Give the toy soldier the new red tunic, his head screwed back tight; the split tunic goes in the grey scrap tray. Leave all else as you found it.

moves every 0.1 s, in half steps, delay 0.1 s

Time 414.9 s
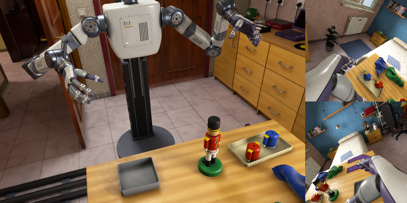C532 R439597425589544489489498401096t515488623i521606624m504606625r487607622l472604602e342608508 L593588504472554421404485524096t515512623i521394624m504394625r487393622l472396602e582627595

hold
B500505500
B500518500
B500534500
B500546500
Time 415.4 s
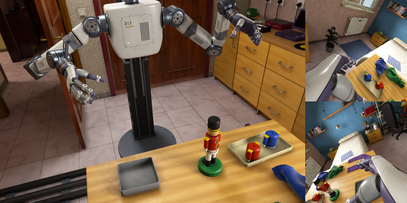C532 R442598426589544489489498401096t515488623i521606624m504606625r487607622l472604602e345608509 L596587504472554421404485524096t515512623i521394624m504394625r487393622l472396602e584627596

B499550500
B499547500
B500536500
B500519500
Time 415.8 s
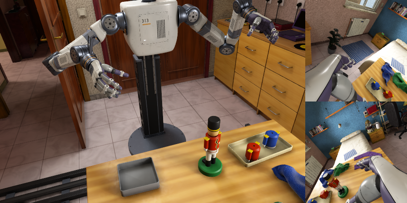C532 R465597433589545489489498401096t515488623i521606624m504606625r487607622l472604602e368608515 L620588512472554420404484524096t515512623i521394624m504394625r487393622l472396602e607627603

B500505506
B500498520
B500498537
B500499552
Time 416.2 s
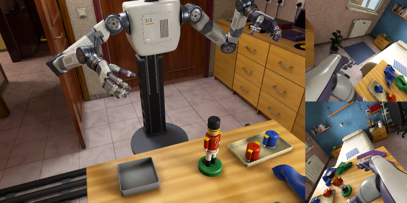C532 R470598432590544493493498400096t515488623i521606624m504606625r487607622l472604602e371608513 L622587516475554420403485520096t515512623i521394624m504394625r487393622l472396602e608628606

B500500562
B500501562
B500501556
B500500543
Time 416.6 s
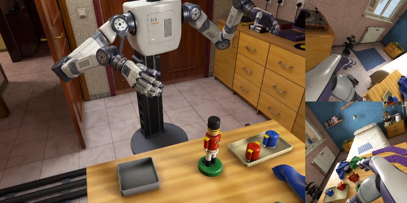C532 R501597432589544510512498401096t515488623i521606624m504606625r487607622l472604602e388608491 L633588545491554416401485501096t515512623i521394624m504394625r487393622l472396602e601628631

B500500526
hold
hold
hold
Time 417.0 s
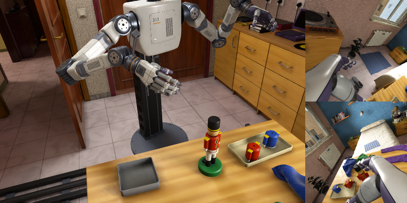C532 R509597433589544514517498401096t515488623i521606624m504606625r487607622l472604602e393608486 L635588551495554416401485496096t515512623i521394624m504394625r487393622l472396602e598628636

hold
hold
hold
hold
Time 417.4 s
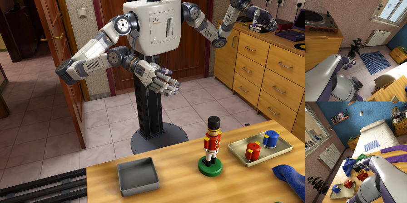C532 R508597433589544514517498401096t515488623i521606624m504606625r487607622l472604602e392608486 L635588551495554416401485496096t515512623i521394624m504394625r487393622l472396602e599627636

Li501500500r500507501l500501500
Li502500500m501500500r500533498l502518507
Lm502500500r502561474l505549500
Li502500500r502554453l507562474
Lr504530452l505543455
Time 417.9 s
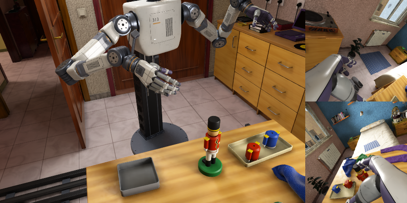C532 R508597433589544514517498401096t515488623i521606624m504606625r487607622l472604602e392608486 L635588551495554416401485496096t515512623i523395624m505394625r486431617l473418609e599627636

Lr502507473l503515462
Lr500501492l501500480
Lr500500495
Ll501500496
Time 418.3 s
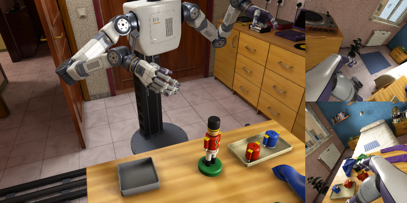C532 R508597433589544514517498401096t515488623i521606624m504606625r487607622l472604602e392608486 L635588551495554416401485496096t515512623i524395624m506394625r490460570l479461562e599627636

Ri501500500r500494501l500499500 Lr500499497
Ri502500500m501500500r500467498l502482507 Lr500500498l500500499
Rm502500500r502438474l505451500 Lr500500499
Ri502500500m502500500r502445453l507438474
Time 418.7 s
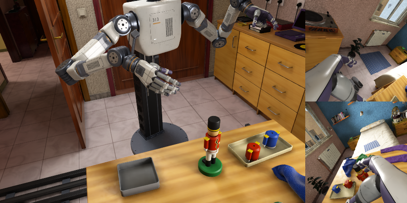C532 R508597433589544514517498401096t515488623i522605624m504606625r487595623l472600604e392608486 L635588551495554416401485496096t515512623i524395624m506394625r490460567l479461560e599627636

Rr503470452l505457455
Rl503485459
Rl500499480
Rl500500494
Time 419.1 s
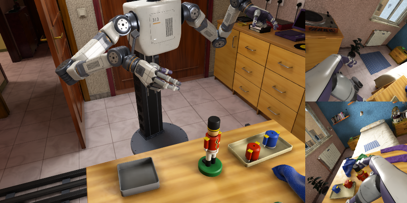C532 R508597433589544514517498401096t515488623i524605624m506606625r490540572l478538567e392608486 L635588551495554416401485496096t515512623i524395624m506394625r490460566l479461559e599627636

Rr500500498
R504496501504500495500l501501499
R513490503510498488500r500500498e507504495
R522482506518498479500e511504494
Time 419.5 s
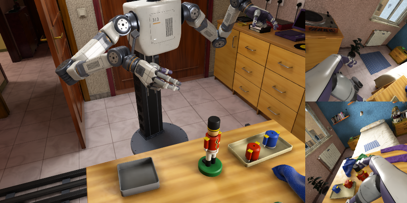C532 R508597433589543515517499401096t515488623i524605624m506606625r490539569l478539560e393608486 L635588551495554416401485496096t515512623i524395624m506394625r490460566l479461559e599627636

R532476506526496470500r500500498e516506490
R540464508536496462500e523510486
R546456508545494454500r500501499e530514481
R550444506554492446500e535512478
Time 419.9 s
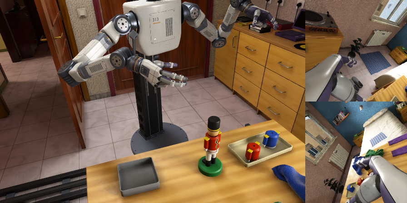C532 R515591435595522523520513403096t515488623i524605624m506606625r490539567l479539560e396610484 L635588551495554416401485496096t515512623i524395624m506394625r490460566l479461559e598627636

R554436502565490440500e541512474
R554426496573488437500e546510471
R552422489582484433500e554508468
R551420478590482430500e560502465
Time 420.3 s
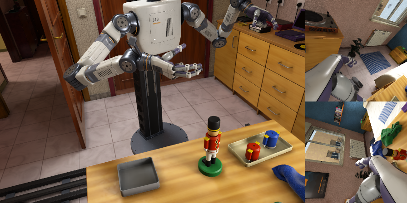C532 R525576436592471527538541417096t515488623i524605624m506606625r490540567l479539560e404612479 L635588551495554416401485496096t515512623i524395624m506394625r490460566l479461559e599627636

R550422467598480429500e565496461
R551430457604478429500e569488460
R550438443610478428500e575482459
R544448427615478428500e578476462
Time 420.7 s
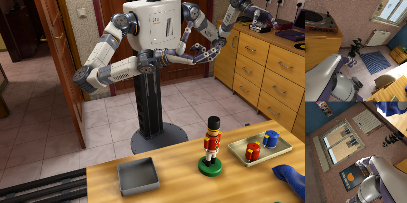C532 R535558428560420499573556461096t515488623i524605624m506606625r490540567l479539560e418611471 L635588551495554416401485496096t515512623i524395624m506394625r490460566l479461559e599627636

R538458414616480424500e580468463
R527474404618486419500e578464467
R520492404615492419500e576464473
R518512409615498419500e575462478
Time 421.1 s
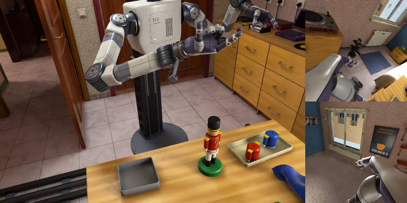C532 R541550406514431429599510509096t515488623i524605624m506606625r490540567l479539560e438604462 L635588551495554416401485496096t515512623i524395624m506394625r490460566l479461559e599627636

R520530425611502421500e574460482
R524544442608508421500e574454485
R529554464602514425500e571448488
R527562484598520429500e566444491
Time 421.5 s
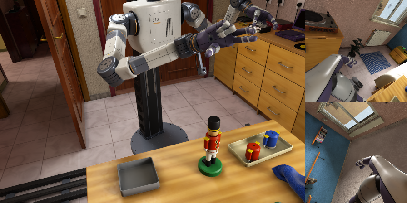C532 R544557391492491401591458497096t515488623i524605624m506606625r490540567l479539560e450598459 L635588551495554416401485496096t515512623i524395624m506394625r490460566l479461559e599627636

R521570500594528434500e562444496
R509572508588534441500e549446498
R494574510580540447500e537444497
R477570509572544457500e521448497
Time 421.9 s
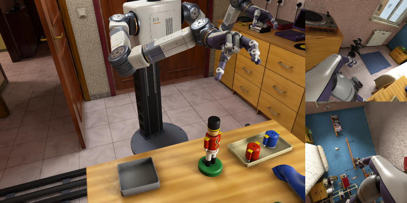C532 R548573391488558420559439447096t515488623i524605624m506606625r490540567l479539560e462586458 L635588551495554416401485496096t515512623i524395624m506394625r490460566l479461559e599627636

R465564507564548463500e510452498
R458554509556550466500e504460498
R457544510547550470500e498464499
R457534513542548476500e498466499
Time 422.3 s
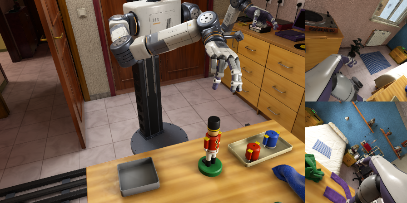C532 R542588394489591459519461410096t515488623i524605624m506606625r490540567l479539560e465577458 L635588551495554416401485496096t515512623i524395624m506394625r490460566l479461559e599628636

R458526514535546480500e500468500 Le496500502
R464518514529540485500e500472500
R470512514526536488500e499474502
R475508513521532491500e504480501
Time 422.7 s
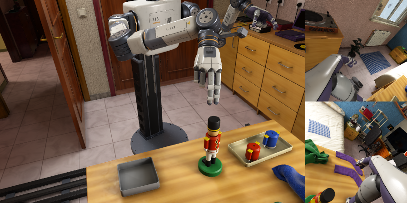C532 R533595398496599488481488403096t515488623i524605624m506606625r490540567l479539560e464570458 L635588551495554416401485496096t515512623i524395624m506394625r490460566l479461559e599628636

R480504511517526493500e502484501
R484504510511518496500e496490502
R489502504507512498500
R496500502
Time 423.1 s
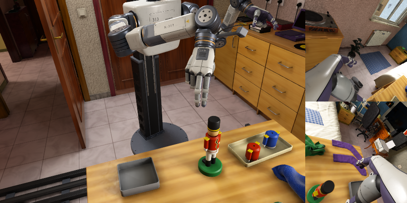C532 R529596401499600499464499407096t515488623i524605624m506606625r490540567l479539560e464567458 L635588551495554416401485496096t515512623i524395624m506394625r490460566l479461559e599627636

hold
hold
hold
R511516499t500506501i500491501m500493500 L489506480500504500500t500494501i500509501m500507500
